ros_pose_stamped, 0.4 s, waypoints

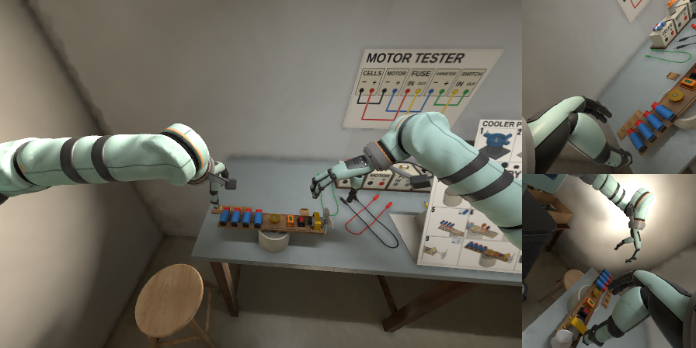R 468 -137 1065, 0 13 -99, 1 99 13, 72, tips 13 -3 104, 18 81 105, 3 81 105. L 460 136 1065, 0 0 -100, -100 3 0, 60, tips 13 -3 104, 18 -75 105, 3 -76 105. Base. Camera 140 7 1397, 77 7 -64, 8 -100 -1
right_pose: {position: {x: 0.4682, y: -0.1374, z: 1.0647}, orientation: {x: -0.005, y: -0.998, z: -0.064, w: 0.000}}
right_gripper: {position: 0.0715}
right_thumb: {thumb_x: 0.0131, thumb_y: -0.0027, thumb_z: 0.1045}
right_index: {index_x: 0.0176, index_y: 0.0814, index_z: 0.1052}
right_middle: {middle_x: 0.0034, middle_y: 0.0814, middle_z: 0.1053}
left_pose: {position: {x: 0.4598, y: 0.1362, z: 1.0646}, orientation: {x: -0.696, y: 0.718, z: 0.001, w: 0.001}}
left_gripper: {position: 0.0599}
left_thumb: {thumb_x: 0.0128, thumb_y: -0.0030, thumb_z: 0.1044}
left_index: {index_x: 0.0178, index_y: -0.0755, index_z: 0.1052}
left_middle: {middle_x: 0.0029, middle_y: -0.0755, middle_z: 0.1049}
base: {forward: 0.0000, left: 0.0000, turn_left: 0.000}

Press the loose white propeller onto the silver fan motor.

finished: true
